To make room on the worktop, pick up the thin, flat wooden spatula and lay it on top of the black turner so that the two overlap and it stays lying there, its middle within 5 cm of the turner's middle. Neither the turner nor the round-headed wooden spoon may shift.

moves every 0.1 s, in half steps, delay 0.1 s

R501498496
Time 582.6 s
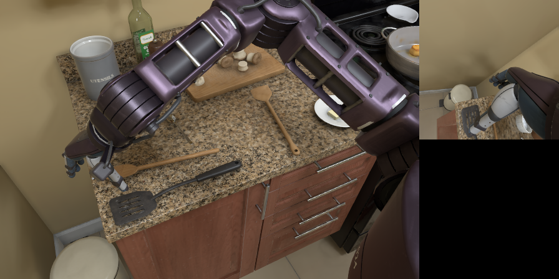C547 R451610332500600500406500535081t513490603i518589604m503590605r489590602l476588586e524558369

Rm500499500
Ri498500500m500484499r500491501l500498501
R501500498i496500500m500463488r500464495l502480506
Ri496500500m501453468r502446473l505455497
Ri497500500m502465463r502457456l506449473
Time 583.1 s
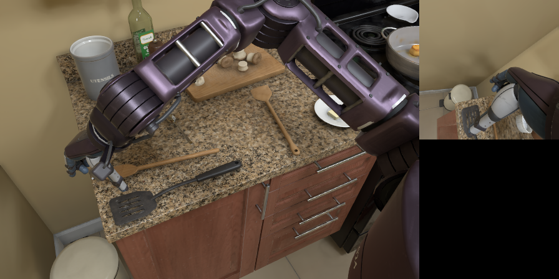C547 R451610332500600500406500535073t513490603i515589604m503562599r489565601l477575591e524558369

Rr502480463l503468461
Rl502489471
Rm500499494l501499488
Rr500500496l501500495
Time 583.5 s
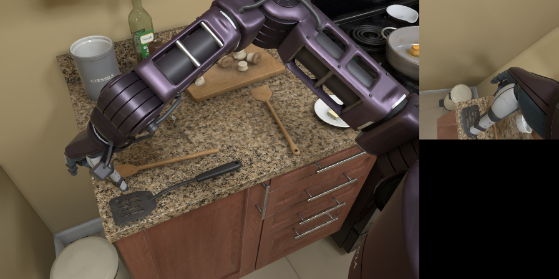C547 R451610332500600500406500535061t513489603i513589604m505537566r491533559l482532554e524558369

R501494496m500500497r500501497l500501497
R501484496r500501497l500501497e500484500
R501468496l500500499e500468500
R503454497e500456500
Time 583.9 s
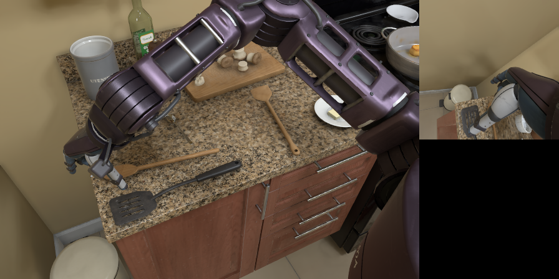C547 R451608332500600500406500535061t513489603i513589604m505537563r492534556l482533550e524557369

R503444497e503452500
R501446498e503452500
R500454497e500456500
R500456497e500456500
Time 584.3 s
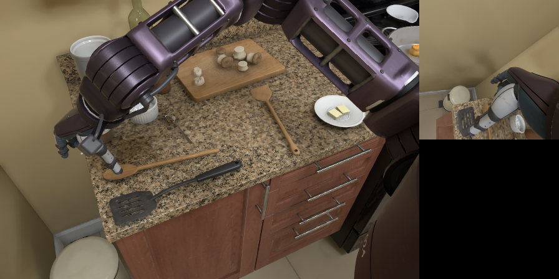C547 R451597332500600500406500535061t513489603i513589604m505537563r492534556l482533550e524545369

R501454496e500456500
R503456497e500456500
R503458497e500456500
R501456498e500456500
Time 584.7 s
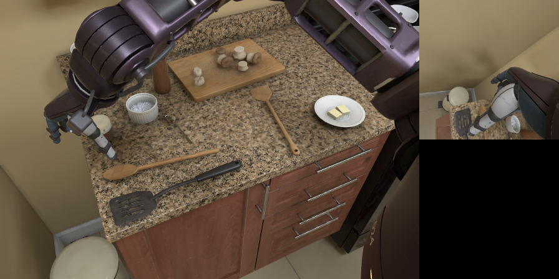C547 R451589332500600500406500535061t513489603i513589604m505537563r492534556l482533550e524539369

R501454496e500458500
R501460496e499460502
R501474496e496466502
hold
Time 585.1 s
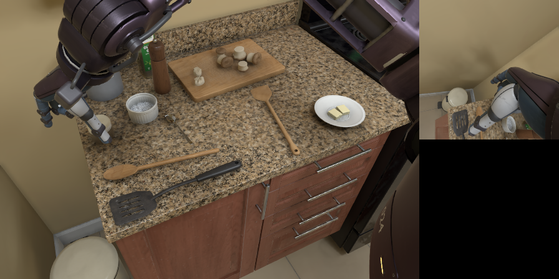C547 R451581332500600500406500535061t513489603i513589604m505537563r492534556l482533550e524530369

hold
hold
hold
hold
R514506511500508500500t500502501i500498501
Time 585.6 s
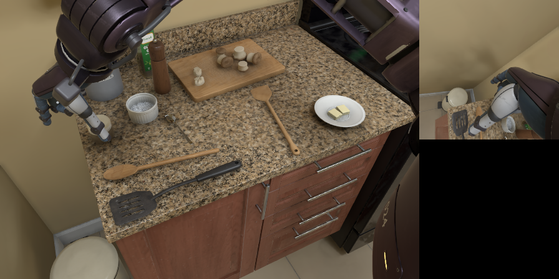C547 R451580332500600500406500535061t513489603i513589604m505537563r492534556l482533550e523528369

R528516525500518500500t500509500i499491499e520486511
R545528546500528500500t500512496i500489497e532480518
R554536561500536500500t500512494i500487490e536488526
R559542573500540500500i500489487e536504539
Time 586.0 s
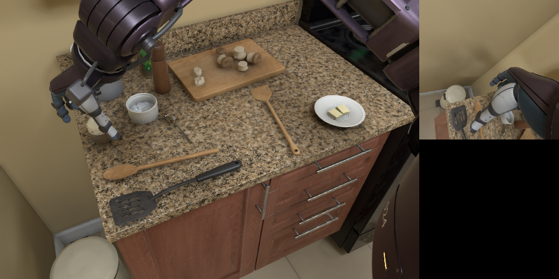C547 R455583337500600499411500545050t512496603i512579604m505537563r492534556l482533550e527526371

R557546579498540499500i501490491e536512544
R553548581498538499500i500497496
R550548581498538499500t499495490i501497499
R552548583498540499500t499501487i500497499
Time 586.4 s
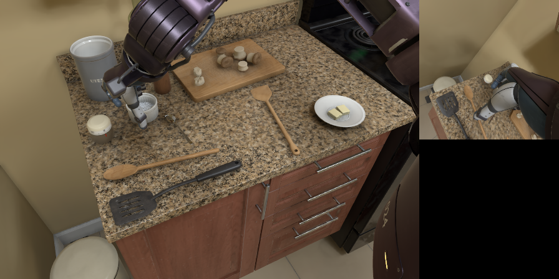C547 R467593353499600498426501567031t514508604i513567592m505537563r492534556l482533550e534528380

R550546581497540500500t500509491i500497500
R550548581497540500500t500506500i501494499m500500499r500500499l500500499
R550548581498538499500t500499499i500499500r500499500l501500500e538526533
R551548580500538497500t500504498i500497500r500499500l501500500
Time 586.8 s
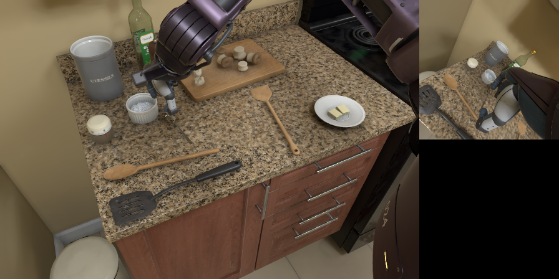C547 R476602370498600496447503585025t513512592i514563591m505537563r492534555l482533550e542534389

R553548578498540499500t500514494i501491497m500500498r500500498l500500499
R552548575498540499500t500501498i500502500m500500501r500501500l499500500
R553546571500540497500t500498500m500500501
R554546567500538497500t500495501r500500501l500500501
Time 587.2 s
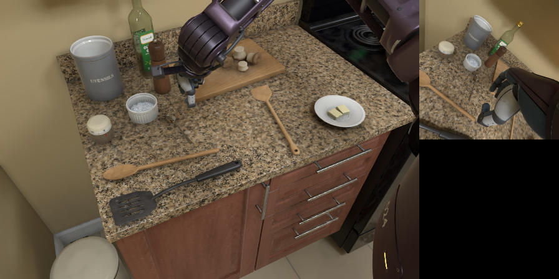C547 R487612386498600495472504596014t513520590i514557590m505537561r492534554l482533549e550540395

R555546562498538499500
R556544561498538499500
R559544558500540497500e532524515
R561544552500540497500e528524513
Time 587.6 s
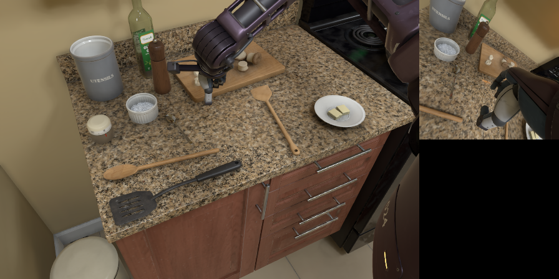C547 R498622400498600494498506600023t513515591i514564591m505537562r492534555l482533550e557547399

R561544546500540497500e527524511
R560542543500540497500e530522511
R563542540500540497500
R564540536500538497500
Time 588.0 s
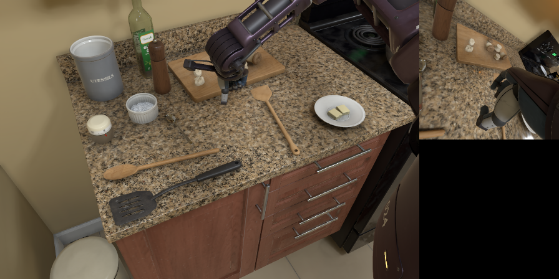C547 R511632411498600494530507595023t513515591i514564591m505537562r492534555l482533550e563553402

R562538532501538498500
R560538528501538498500
R558538523503540497500
R558536521503540497500
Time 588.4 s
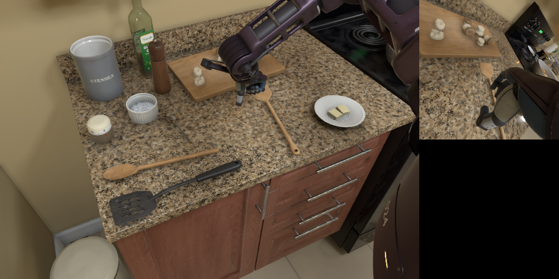C547 R522639417497600494551506586023t513515591i514564591m505537562r492534555l482533550e567556403

R556534517503540497500
R551532513501538498500
R547532512503538500500
R542530511504538498500
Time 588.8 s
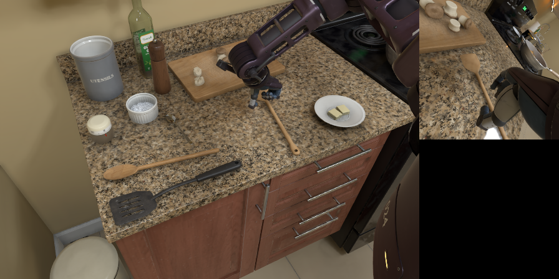C547 R533646422498600496573504569023t513515591i514564591m505537562r492534555l482533550e570560404

R538530507503538497500
R532528505501540498500
R525526504500538500500
R519520502500536500500
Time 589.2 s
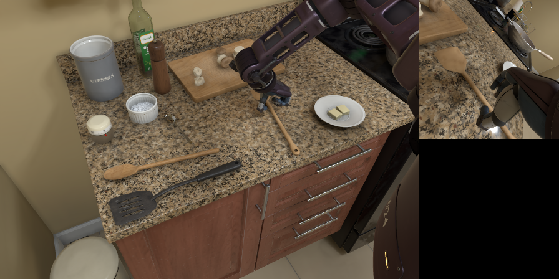C547 R542654424498600498590503543023t513515591i514564591m505537562r492534555l482533550e570565404

R513518500500530500500
R510518500501522498500
R506516499500514500500
R504510498
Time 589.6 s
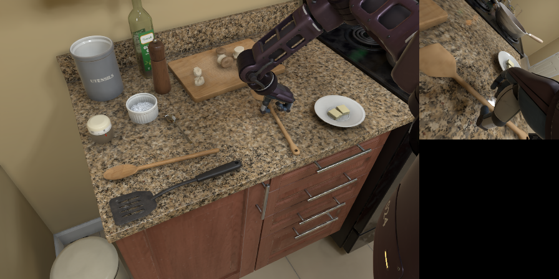C547 R545658425498600499597502526023t513515591i514564591m505537562r492534555l482533550e568567404

R501502498500502500500
hold
R500498497
hold
hold
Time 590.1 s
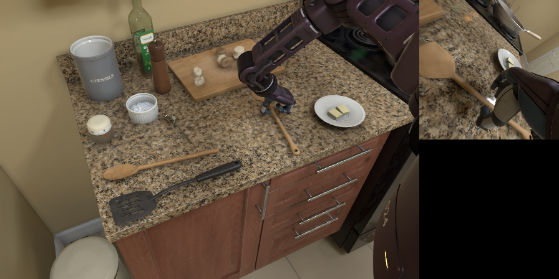C547 R545659425498600499597502524023t513515591i514564591m505537562r492534555l482533550e568567404

hold
R501498496
hold
hold
R500498497
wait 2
R501506498t500505500i500495501
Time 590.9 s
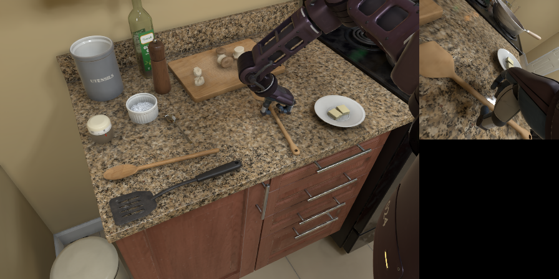C547 R545658424498600499597502524023t513515591i514564591m505537562r492534555l482533550e568567404

R501514498
R503518497t501505500
R503516497i501495500
R501512498i501494500
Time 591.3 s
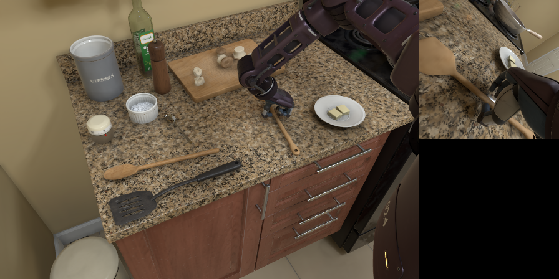C547 R545662424498600499597502524015t514520591i514559592m505537562r492534555l482533550e566569403

R498508499t500501500
R500504497t500502500i500494500
Rt500503500i500494500
Rt501504500i501494500
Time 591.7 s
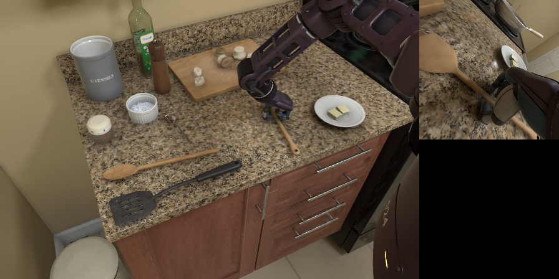C547 R545663424498600499597502524009t514523591i515551592m505537562r492534555l482533550e565570403

Rt501504500i501494500
Rt500504500i501494500
Rt500503500i501494499
Rt500503498i501495497
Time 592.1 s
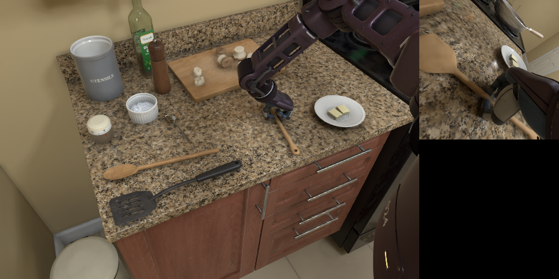C547 R545663424498600499597502524003t515526591i516546593m505537562r492534555l482533550e566570403

R500498497t501512493i502488491m500500498r500500498l501501498
R498490496t502520487i504482484m500500497
R495478496t503522486i504481483r500500497
R491466492500494500500t504523486i505478482m500500497l500500498
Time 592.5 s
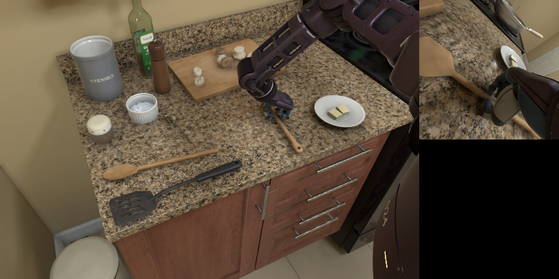C547 R545662424498600499597502524001t515527590i516545592m505537560r492534554l482533548e566569403

R483460486500488500500t503522486r500500498
R470458476499476502500m500500497r500500498l500500498
R455458469499468502500r500500498l500500498
R443462462499462502500e471466495
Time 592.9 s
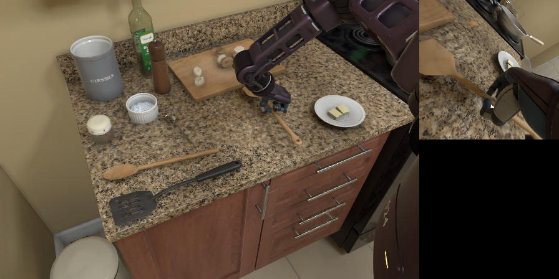C547 R539653421497600498593503538000t515528590i516545593m505537557r492534551l482534546e568565404

R435466456499462502500i506478480m500500498r500500498l500501498e459468493
R429470448499462502500e452470490
R424474444497462503500e449476487
R422478440497462503500m500501498r500501498l500501498e441482484
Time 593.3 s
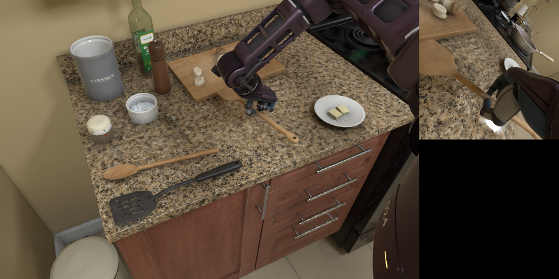C547 R525647411497600496579505561000t515528590i516545593m505537555r492534549l482534544e558558402

R419482438497462503500
R419488432500462503500
R417490431500462503500
R418494427500462500500r500501500e423486462
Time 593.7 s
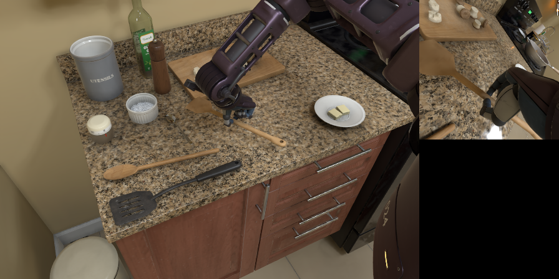C547 R511645400496600495563506577001t515528590i516545593m505538553r492534547l482535543e548557398

R421498426500462500500e423488456
R425502427502462501500
R429504428503462500500
R436506433501462498500
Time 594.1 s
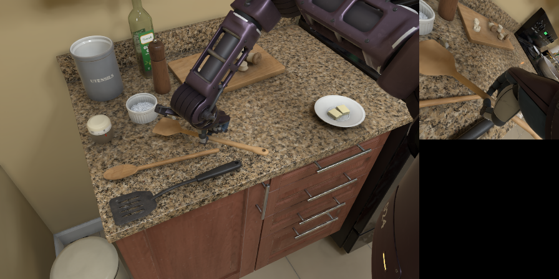C547 R494645384499600495537505593001t515528590i516545593m505538553r492535547l482535543e530556388

R439508436501462498500
R446512439503462497500
R449514442504462498500
R457516448503462500500
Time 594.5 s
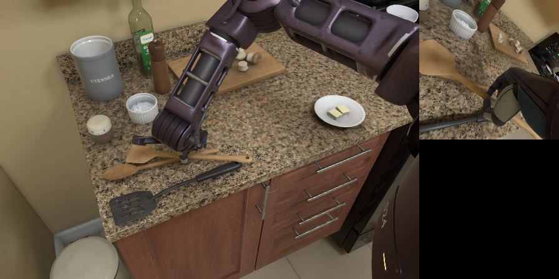C547 R483647373502600496515503599001t515528590i516545593m505538553r492535547l482535543e522557381

R462516454503462500500
R470518461501462498500
R475520467501462498500
R482518475503464500500
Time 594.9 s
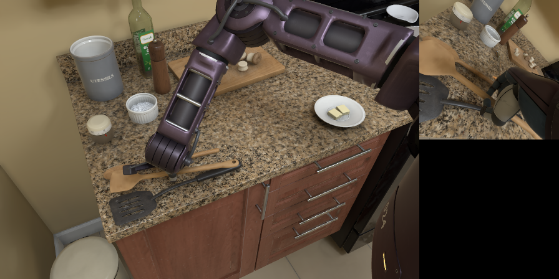C547 R475651364504600499485502599001t515528590i516545593m505538553r492535547l482535543e515561373

R487518482502470501500
R493518487500480500500
R496516492500488500500
R498508496
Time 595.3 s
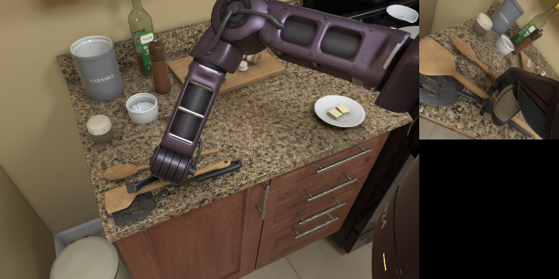C547 R473655362504600500470501595001t515528590i516545593m505538553r492535547l482535543e513563371

hold
hold
hold
R503500497499498502500
R500504497499496504500
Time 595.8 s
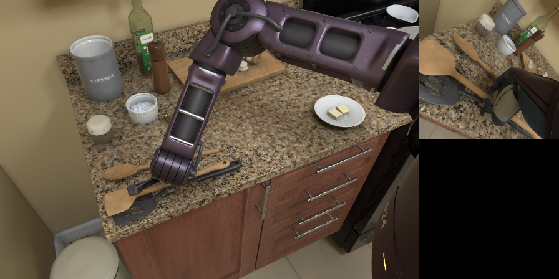C547 R473656362504600500469501595001t515528590i516545593m505538553r492535547l482535543e513563371

R500508497498496506500
R500508497498496506500
R500508497499496504500
R501506498
